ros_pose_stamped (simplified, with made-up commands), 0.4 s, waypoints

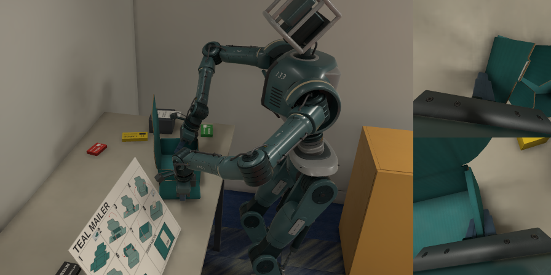R 473 -158 24, 44 -1 -90, -1 -100 1, 9. L 460 172 22, 1 -27 -96, -1 -96 27, 0. Base. Camera 499 1432 986, -8 -87 -49, -100 8 3
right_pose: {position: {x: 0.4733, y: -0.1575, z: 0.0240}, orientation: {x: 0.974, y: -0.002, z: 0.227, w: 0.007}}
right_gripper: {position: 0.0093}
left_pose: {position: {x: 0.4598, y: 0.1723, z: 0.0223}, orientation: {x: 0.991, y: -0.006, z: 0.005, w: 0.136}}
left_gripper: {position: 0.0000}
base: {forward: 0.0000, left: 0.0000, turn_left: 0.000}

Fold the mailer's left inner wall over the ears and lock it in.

right_pose: {position: {x: 0.4730, y: -0.1594, z: 0.0060}, orientation: {x: 0.972, y: 0.000, z: 0.234, w: 0.009}}
right_gripper: {position: 0.0074}
left_pose: {position: {x: 0.4629, y: 0.1496, z: 0.0595}, orientation: {x: 0.961, y: -0.006, z: 0.001, w: 0.276}}
base: {forward: 0.0001, left: -0.0002, turn_left: -0.001}
